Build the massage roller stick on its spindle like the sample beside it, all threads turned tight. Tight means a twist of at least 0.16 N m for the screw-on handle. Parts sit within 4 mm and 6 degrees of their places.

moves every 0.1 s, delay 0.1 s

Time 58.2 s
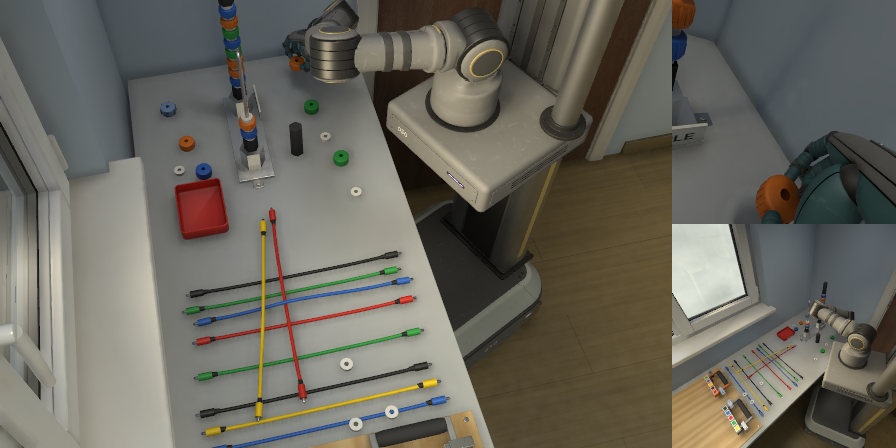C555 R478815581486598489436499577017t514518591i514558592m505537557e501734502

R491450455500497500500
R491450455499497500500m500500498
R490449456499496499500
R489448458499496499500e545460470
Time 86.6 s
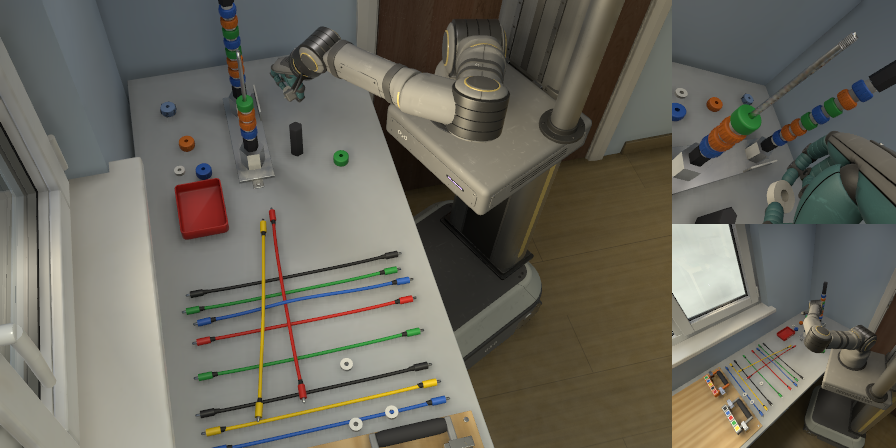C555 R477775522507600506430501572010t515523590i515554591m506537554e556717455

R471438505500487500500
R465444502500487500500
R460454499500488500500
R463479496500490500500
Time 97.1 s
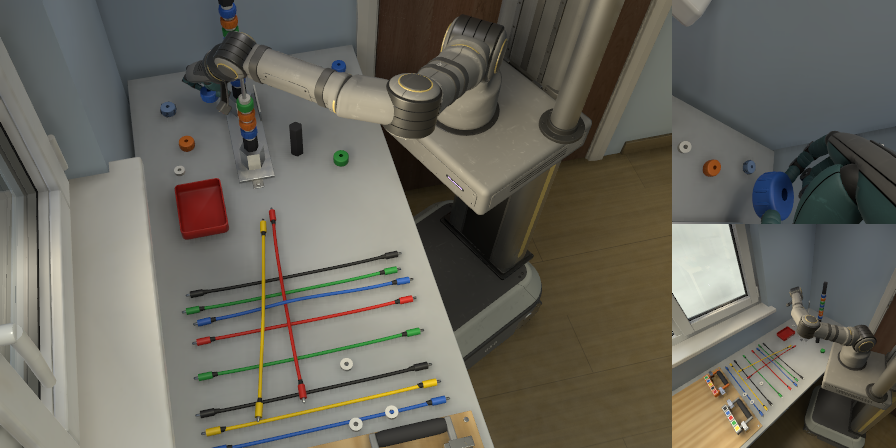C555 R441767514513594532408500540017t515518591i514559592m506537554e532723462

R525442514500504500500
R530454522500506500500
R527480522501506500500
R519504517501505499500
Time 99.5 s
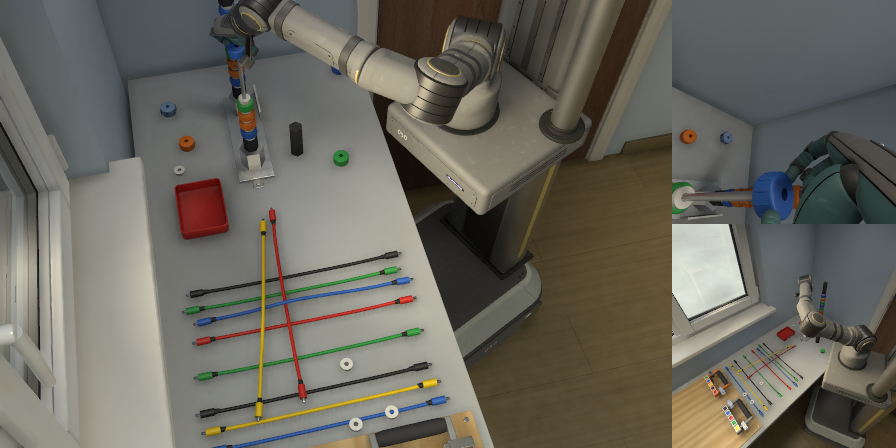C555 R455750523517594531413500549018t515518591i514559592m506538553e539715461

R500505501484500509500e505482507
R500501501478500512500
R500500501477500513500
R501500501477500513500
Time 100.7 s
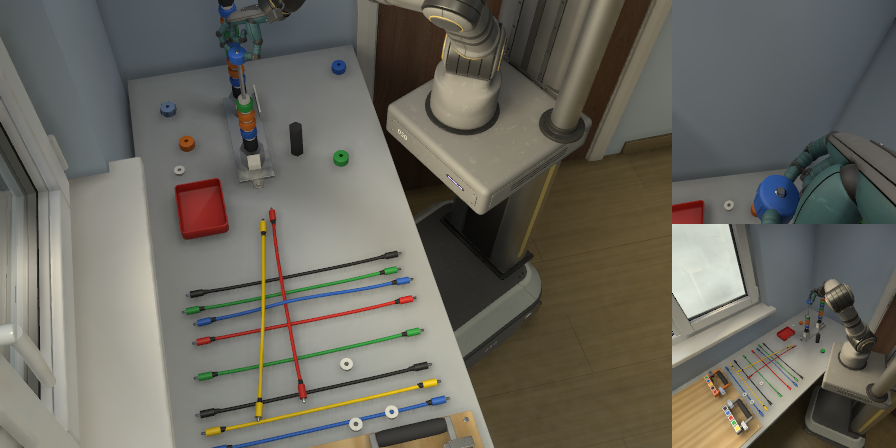C555 R454754522478589461413500549018t515518591i514558592m506538553e547688484

R499530499e489503501
R499542501e482505503
R500549500e476511500
R500546500
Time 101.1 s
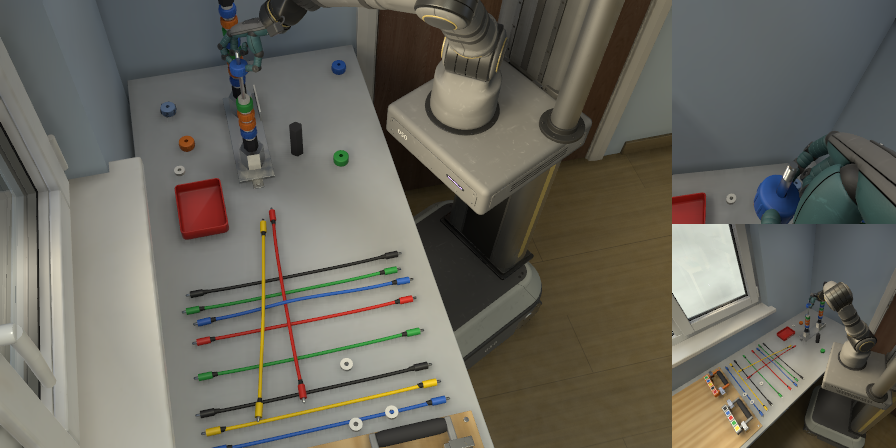C555 R454763522479590461413500549018t515518591i514558592m506538553e543689485

R500537500t499503499i501495498
R500523500t500501500i500498500
R500513500t500499500i500501500
Rt500498500i500501500
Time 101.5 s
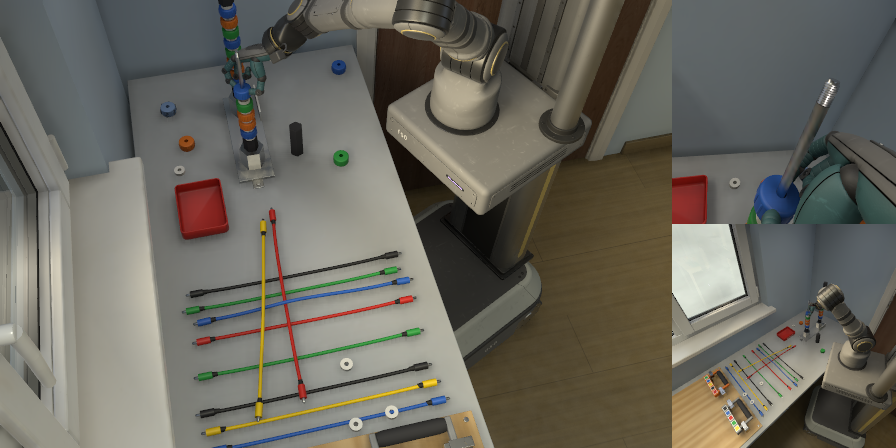C555 R454778522479590461413500549018t514518591i514559592m506538553e535694484

Rt500498500i500502500
R499500500t500497500i500502500
Rt499495499i499507499m500500501
Rt497494500i499508499m500499505
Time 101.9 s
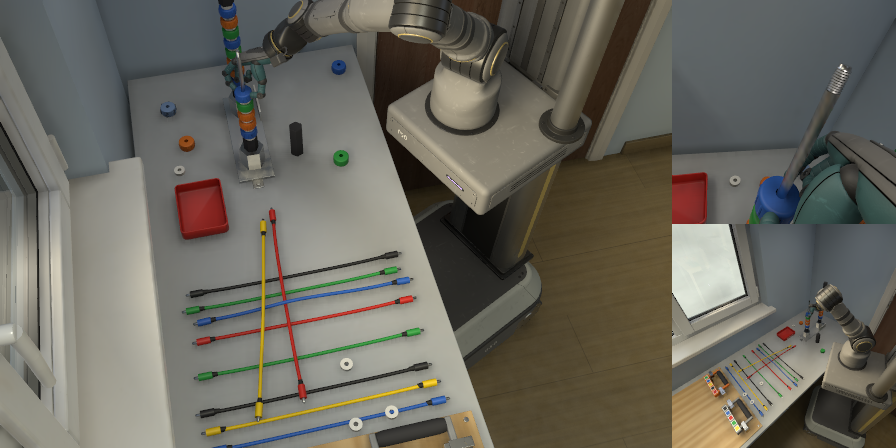C555 R454779522479590461413500549021t514515591i514561592m506538553e534694483

Rt498496500m500499506
Rt500498500m500499506
R501499501m500500504
R507496507501500500500m500500503
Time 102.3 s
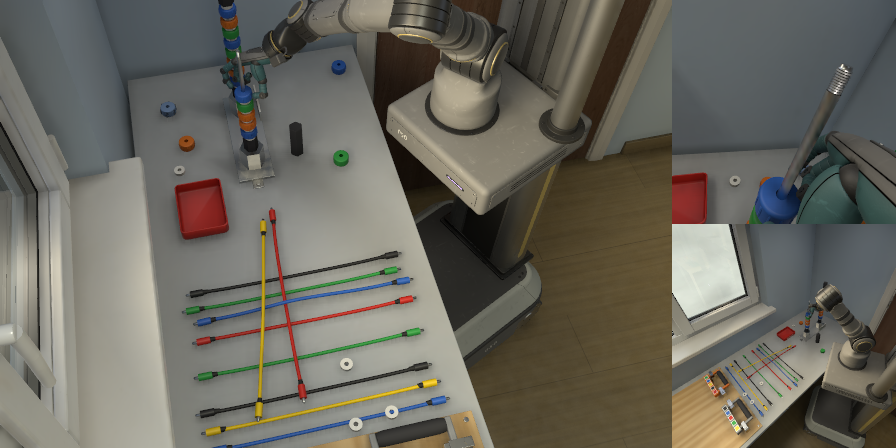C555 R454779522479590461413500549030t512510591i513569591m506536559e534694483

R514491513t500501500i500497500
R522481509502500499500t500505500i500495500
R529474499504500498500i500495500e542479501
R533471485506501496500t500504499i500498499e555486487
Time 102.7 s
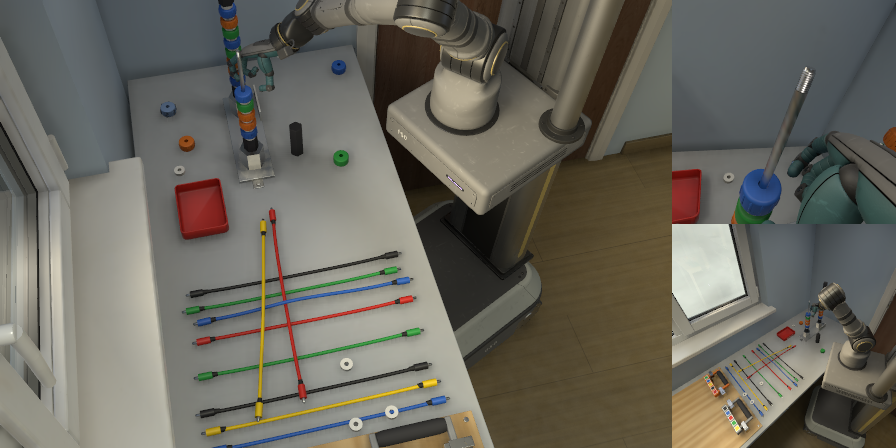C555 R458777525479590462413500549029t513510591i513568591m506536562e538691485

R531473475507501495500t500501500i500498500e557502470
R517483463509502495500t500499500
R500498455510502495500t500501500i500496500m500500499
R480517456509502495500t500499500i500499500m500500501
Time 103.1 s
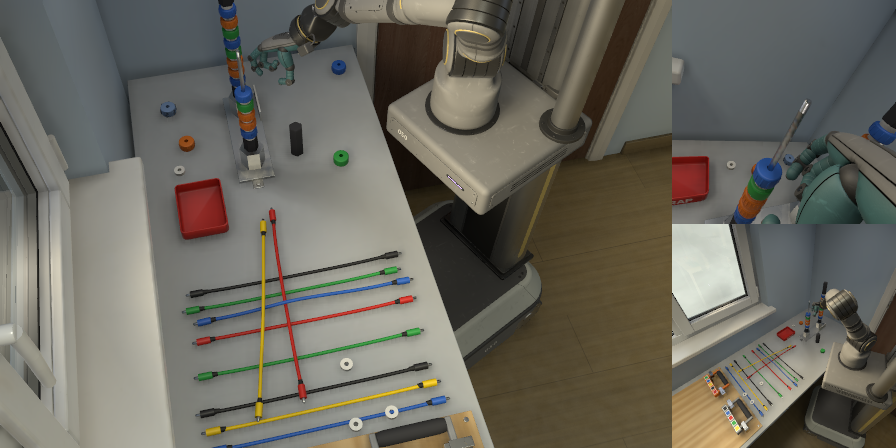C555 R470767517483594471413500550023t513514591i513563591m506536562e557690476

R465533464508502495500t500502499i500498499m499500500e475529475
R455543473506502496500t501501500i500502500m500500501e458533481
R452547479505501496500e453539484
R451548485505501497500e452543489
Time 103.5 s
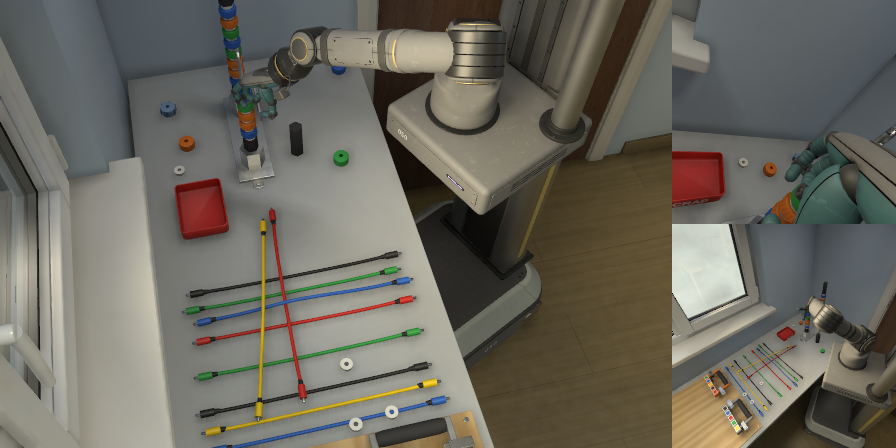C555 R459777503489598482415500552021t513516590i514561591m505536562e552702465

R451549489505500497500e453547493
R450550494505500497500e454550499
R450550500505499497500e455553506
R451549509506498497500e455553515
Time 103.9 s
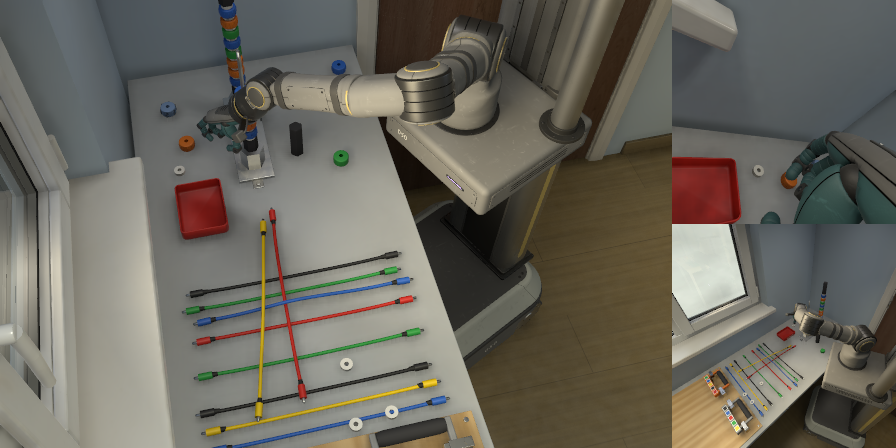C555 R441795499493599489415500553021t514516591i514563591m505536562e534720462

R453548518507497496500e456552524
R458545529508496496500e458547532
R463541537508495496500
R472535538507495497500
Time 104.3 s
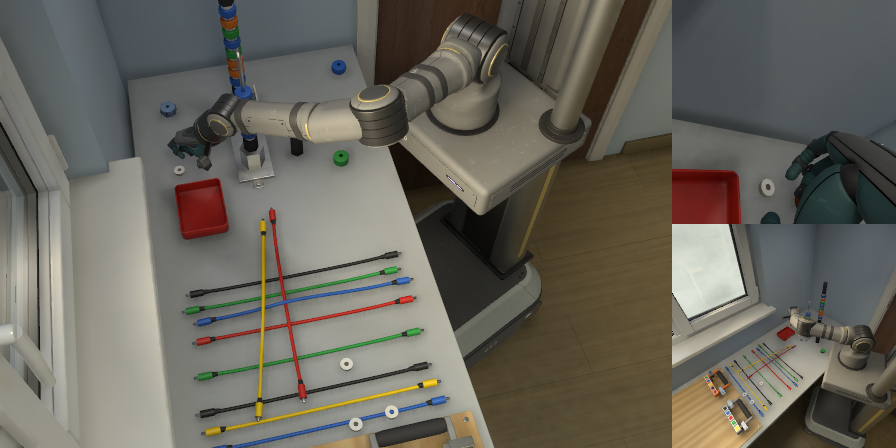C555 R424813504500600498414500551021t514516591i514563591m505536562e518739470

R481529533505496498500
R490518521503497499500
hold
hold
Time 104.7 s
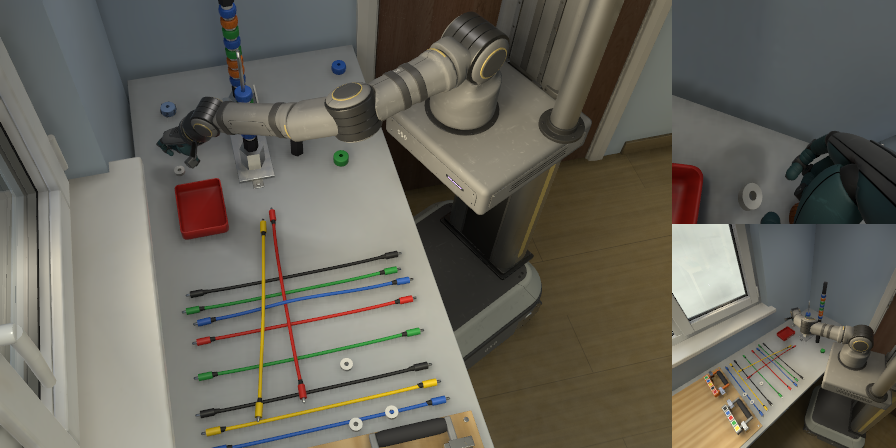C555 R417824516503600505411500546021t514516591i514563591m505536562e509749482

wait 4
R500499500
hold
hold
hold
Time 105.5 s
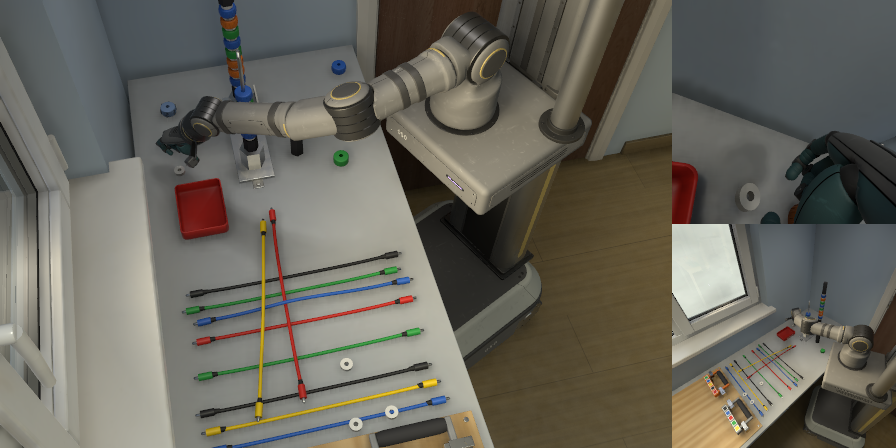C555 R416825517503600506411500546021t514516591i514563591m505536562e509749482

R497509499
R495520498
R494525498
R496523499t500503500i500497500
R498516499t500505500i500495500
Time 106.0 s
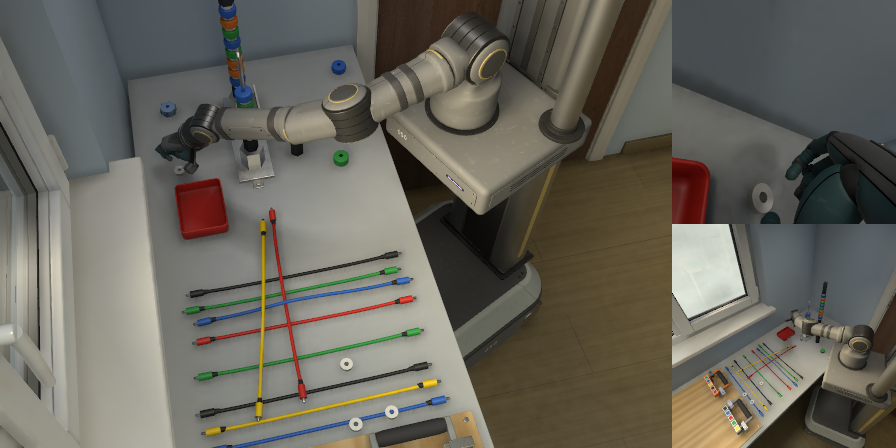C555 R415830516503600506411500546021t514516591i514563591m505536562e508754485

R499511499
Ri500495500
R500502501t500502500i500495500
R500500500i500495500
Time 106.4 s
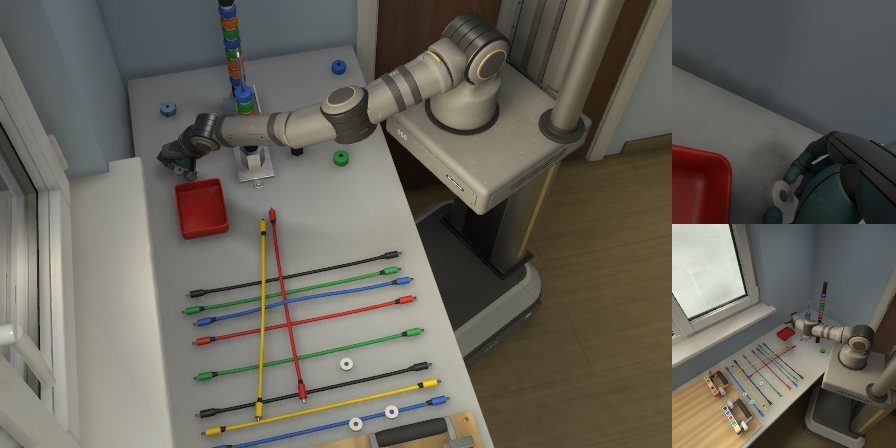C555 R414835516503600506411500546014t514520591i514558591m505536562e507758487

Rt500502500i500495500
Rt500499499i500499499
Rt500502499i500498499m500500498
Rt501504498i501496498m500500497
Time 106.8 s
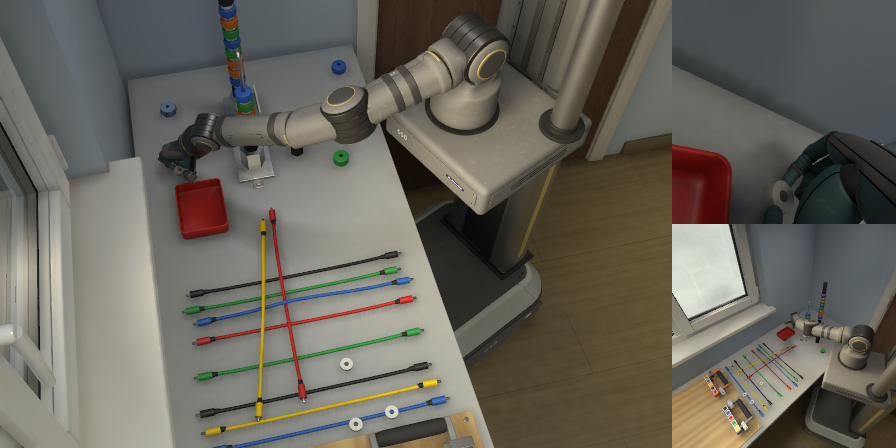C555 R414835516503600506411500546012t514521591i515554592m506536562e507758488

R500500500
Rt500505498i501494498m500500497
Rm500500497
Rt500504499
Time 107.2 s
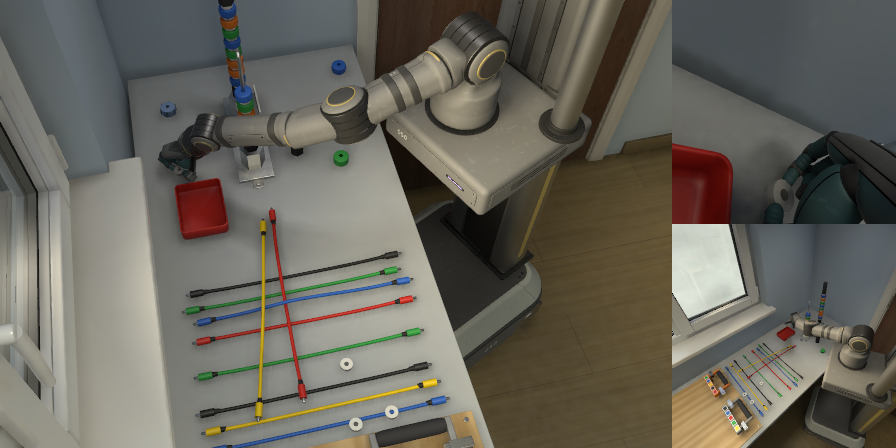C555 R414835516503600506411500546010t515523590i515555591m506536559e507758488

R500501500m500500497
hold
hold
R501490500500501500500m500500498
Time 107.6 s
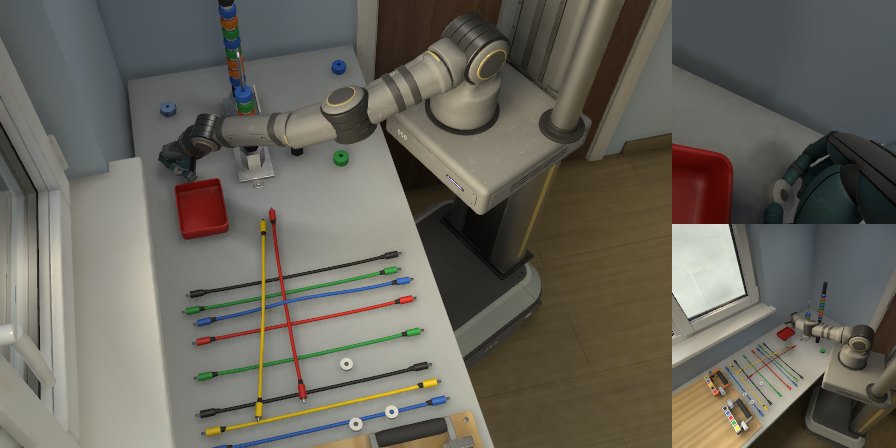C555 R414835516503600506411500546010t515523590i515555591m506536556e507758488

R503476499500502500500
R507458498500505500500
R510447497500506500500m500501499
R513440498500507500500
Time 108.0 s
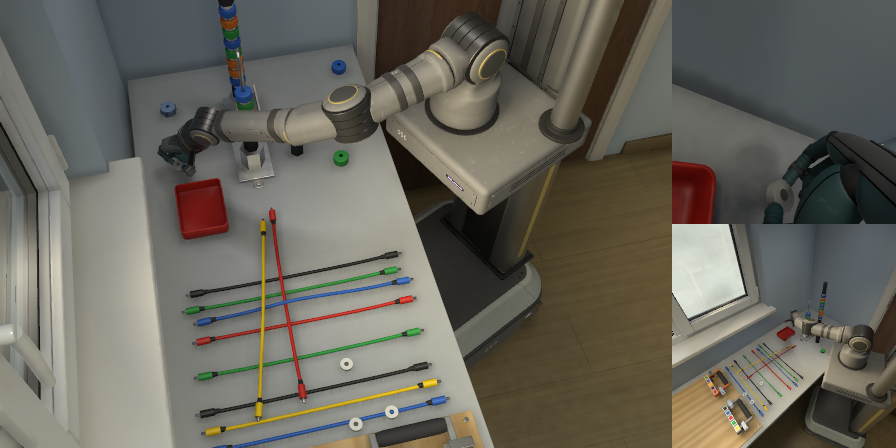C555 R415828516503600506412500548010t515523590i515555592m506536554e508752483

R515438498500506499500
R517437499500505499500
R518436501e517465482
R519437502501502500500e518466484
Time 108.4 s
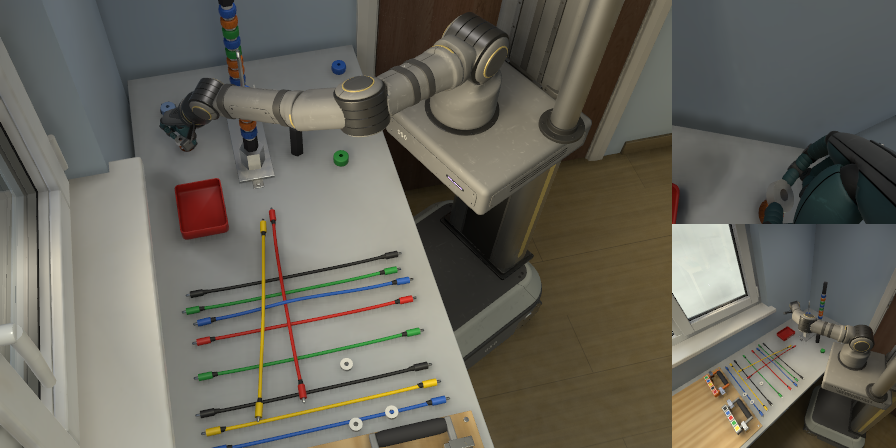C555 R420805515503600505416500555011t515523590i515555592m506537553e513737475

R519437502e519466487
R520439503e519466491
R521439504500500499500e520467494
R523440505500499499500e521467496
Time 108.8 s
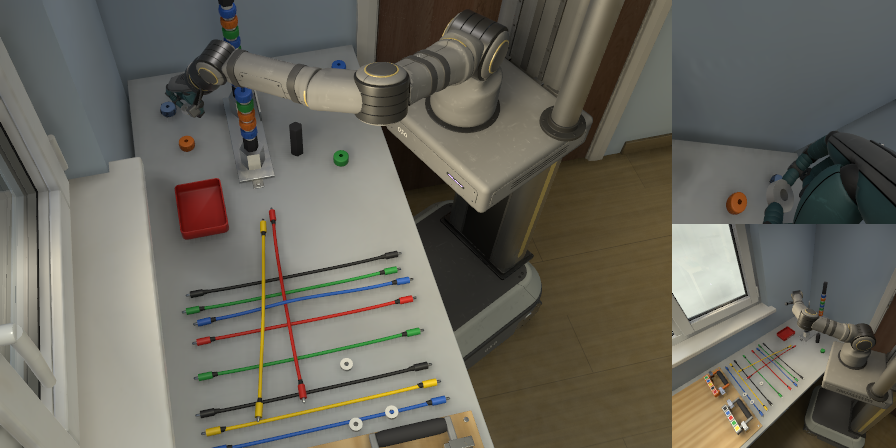C555 R428782516503600506417499556011t515523590i515555592m506537553e521724469

R525441506500498499500e523468497
R529442507500498499500e525469498
R532446509500498499500e527471499
R539454512500498500500e531473498
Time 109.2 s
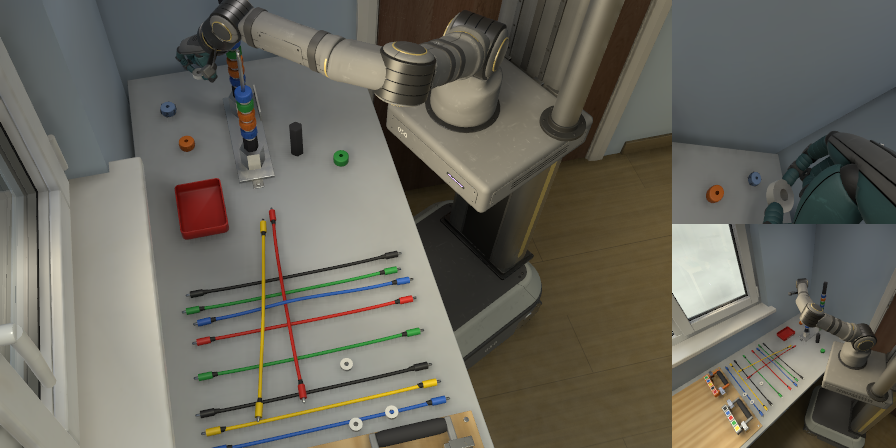C555 R436762517503600506416500555011t515523590i515555592m506537553e529712468

R543466513500498500500e533477496
R536488511
R524506507
R511512503
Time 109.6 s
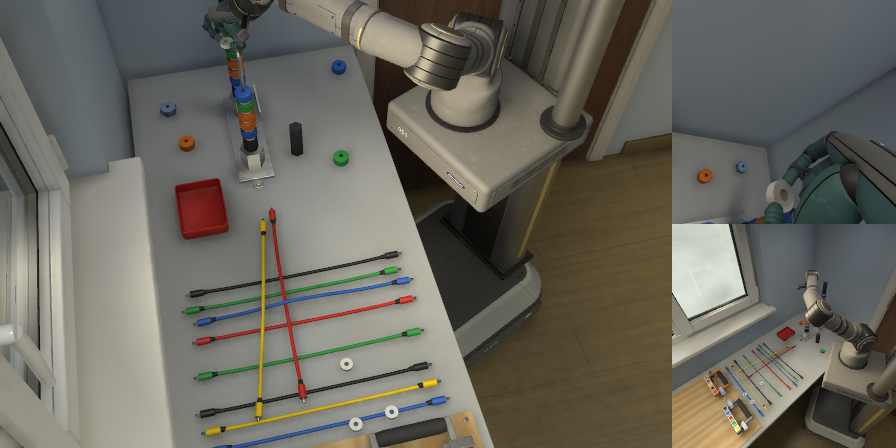C555 R452746522503600505415500552011t515523590i515555592m506537553e541703467

hold
hold
hold
hold
hold
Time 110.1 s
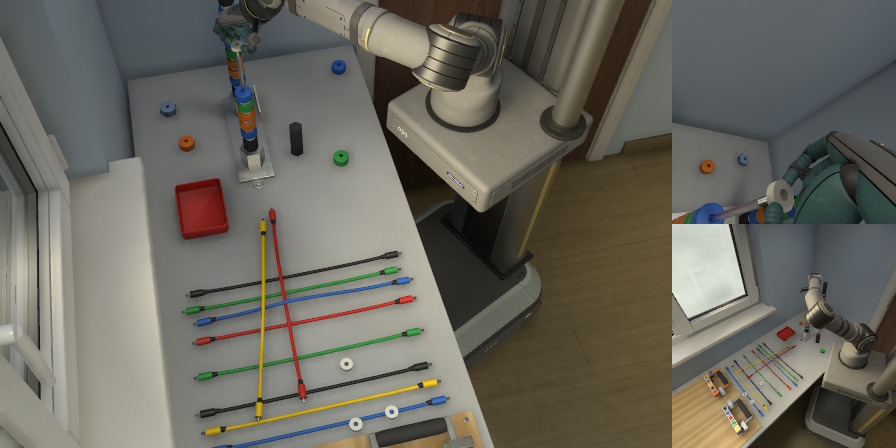C555 R455749522503600506415500552011t515523590i515555592m506537553e543703466

hold
R498500500
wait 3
R500501500
R501502500
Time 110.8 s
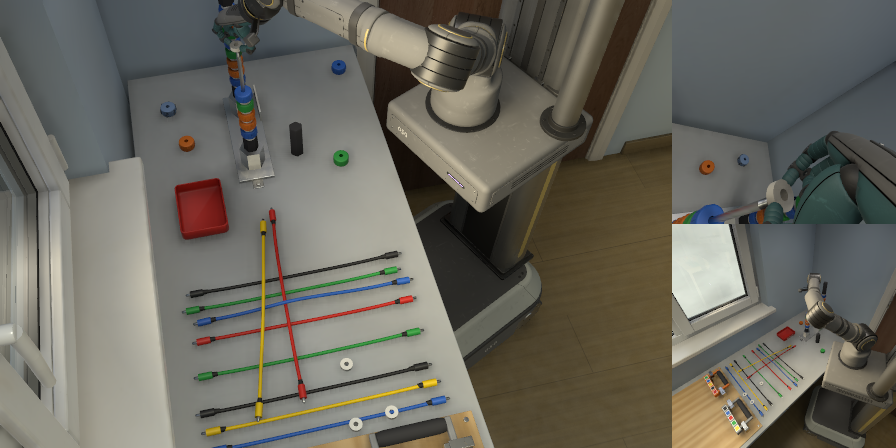C555 R455749522503600506415500552011t515523590i515555592m506537553e543703466

R500504500
R500506500
R499507500t498504499i501493497
R500508500
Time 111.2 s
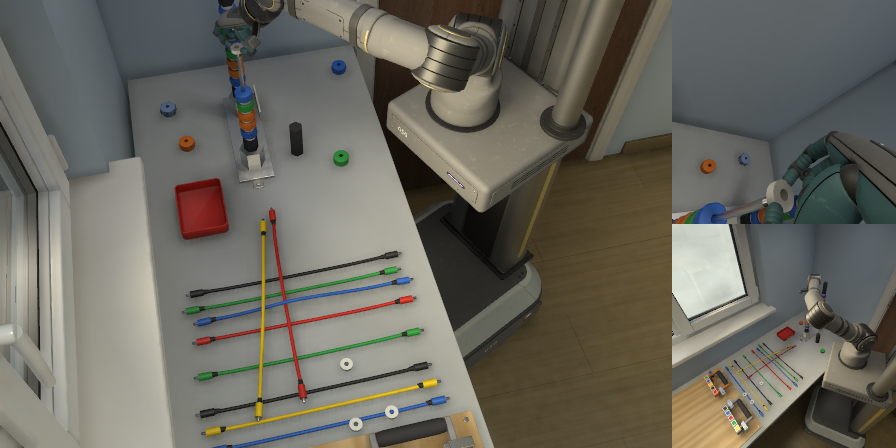C555 R455751522503600506415500552011t515523590i515555592m506537553e543703466

R500510501
R500510501499500500500
R499507501492500505500
R500503501484500510500
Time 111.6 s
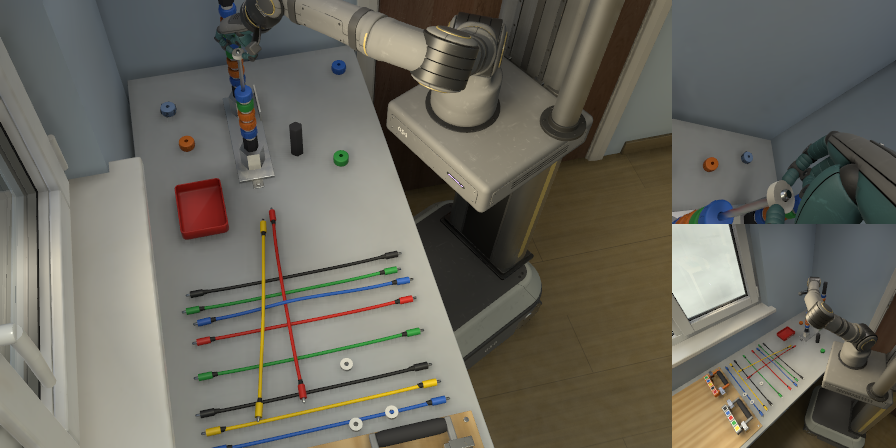C555 R455755522503600505415500552011t513523591i515554592m506537553e543703466

R500501501478500513500e510467528
R501500501477500514500
R500500501477500514500t501504498
R500501501479500513500
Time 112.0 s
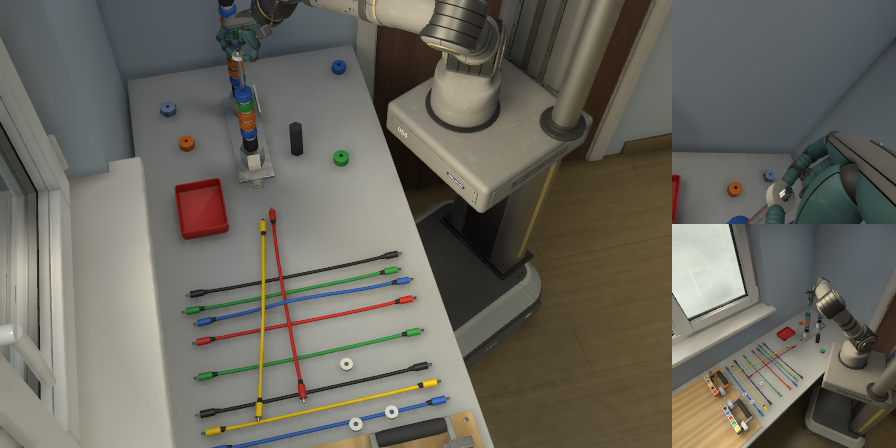C555 R454755522486597478415500552011t513523591i515554592m506537553e546692475

R500503501
R500506500496500502500
R499515499501500499500t500502499i501496498
R499525499t500501500i501497499m500500501e489502502
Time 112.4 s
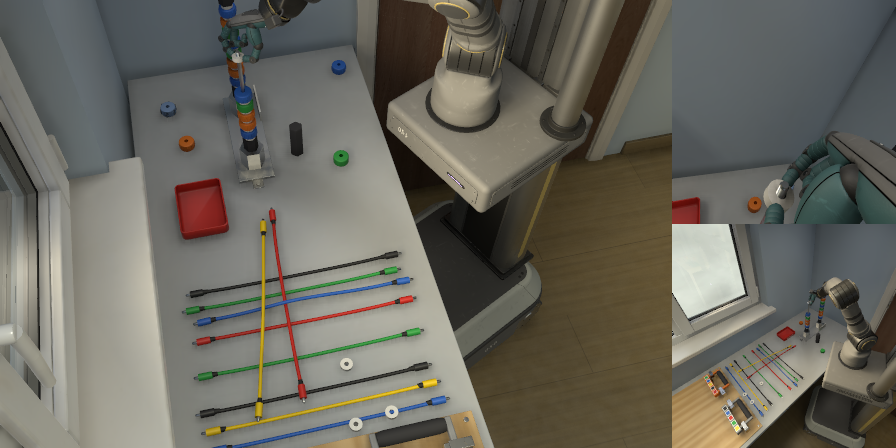C555 R454756521478591464415500552010t514523591i515554591m506537553e548684486

R499536500m500500502e483504503
R500541500i500497499e478508501
R500539501t500501499m500500502
R500531500i500498499
